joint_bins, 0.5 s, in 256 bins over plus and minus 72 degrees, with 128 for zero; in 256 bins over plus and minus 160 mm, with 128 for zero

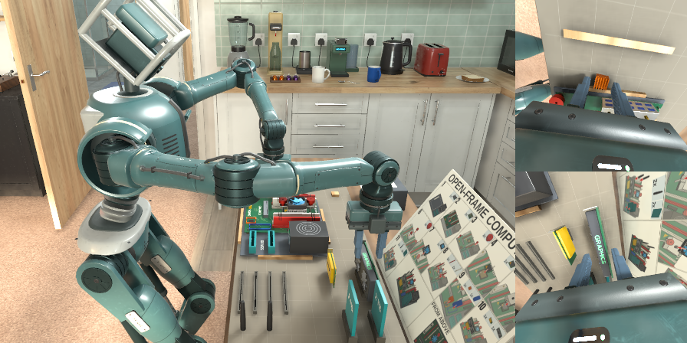R joints 95 31 -99 52 -82 88 -70, 613 -286 113, 0 0 -100, 100 0 0, 37. L joints 106 37 -120 114 -86 67 158, 402 146 45, 0 0 -100, 100 -8 0, 39. Torso joints 393. Base. Camera 376 -1080 683, -2 91 -42, 100 2 0

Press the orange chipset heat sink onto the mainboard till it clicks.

128 128 128 128 128 128 128 87 126 127 127 127 126 127 129 90 128 128 128 128
